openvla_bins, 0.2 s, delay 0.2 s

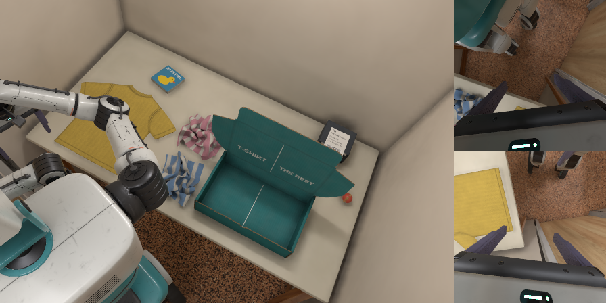R -614 -32 1086, -11 47 88, -70 59 -40, 128. L -450 161 1073, -11 47 88, -99 0 -12, 128. Base. Camera 1179, 11 -47 -88

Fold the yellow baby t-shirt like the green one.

129 128 129 128 128 128 255 129 128 128 128 128 128 255 154 127 110
